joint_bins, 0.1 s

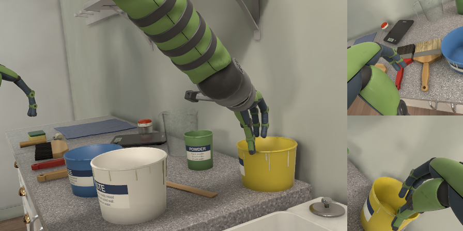R joints 33 41 8 83 113 14 -149, 802 -530 126, 42 0 -91, 91 0 42, 41, tips 15 13 146, 23 69 144, 6 69 144. L joints -40 25 -16 118 -70 26 82, 578 49 205, 0 0 -100, -100 0 0, 118, tips 15 27 141, 23 -110 144, 6 -110 144. Torso joints 529. Camera 47 -824 331, 82 55 -17, 55 -83 -8

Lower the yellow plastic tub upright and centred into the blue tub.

127 130 126 127 130 129 127 69 128 129 128 128 127 128 128 127 128 128 128 128 128 128 128 128 255 128 128 128 128 128 128 128 128 128 128
